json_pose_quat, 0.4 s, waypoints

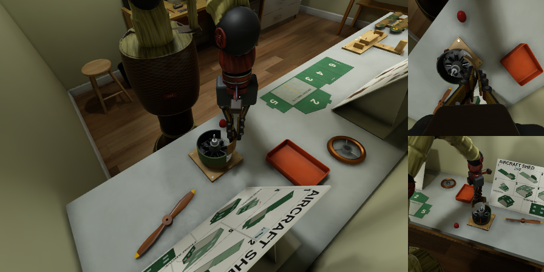R 628 160 131, 6 1 -100, 32 95 3, 7. Base. Camera 965 9 567, -63 11 -77, 26 96 -7
{"arm": {"position": [0.628, 0.160, 0.131], "rotation": [0.030, 0.163, 0.986, 0.011], "gripper": 0.007}, "base": [0.000, 0.000, 0.000]}

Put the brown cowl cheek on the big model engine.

{"arm": {"position": [0.616, 0.166, 0.103], "rotation": [0.004, 0.072, 0.997, -0.001], "gripper": 0.000}}
